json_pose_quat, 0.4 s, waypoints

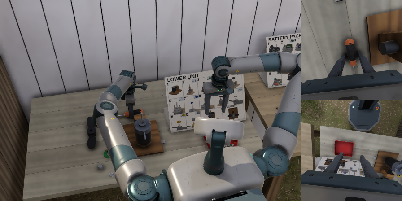R 456 -196 1107, 0 0 -100, 10 100 0, 66. L 791 139 860, 0 0 -100, -99 13 0, 52. Camera -557 356 2287, 69 -17 -70, -27 -96 -3
{"right": {"position": [0.456, -0.196, 1.107], "rotation": [0.001, 0.049, 0.999, 0.000], "gripper": 0.066}, "left": {"position": [0.791, 0.139, 0.860], "rotation": [0.001, -0.659, 0.752, 0.000], "gripper": 0.052}}

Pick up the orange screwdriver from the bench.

{"left": {"position": [0.790, 0.140, 0.854], "rotation": [0.001, -0.663, 0.749, 0.001], "gripper": 0.012}}
